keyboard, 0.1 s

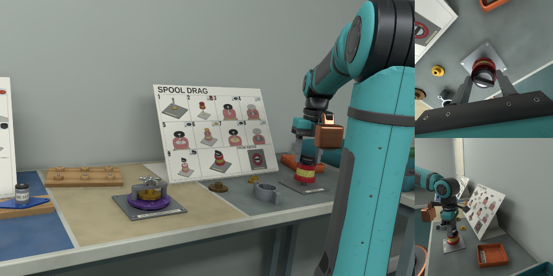R 332 285 1111, 0 100 0, 99 0 13, 54. Camera 376, 2 22 98, 100 -10 0

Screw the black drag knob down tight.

> q12
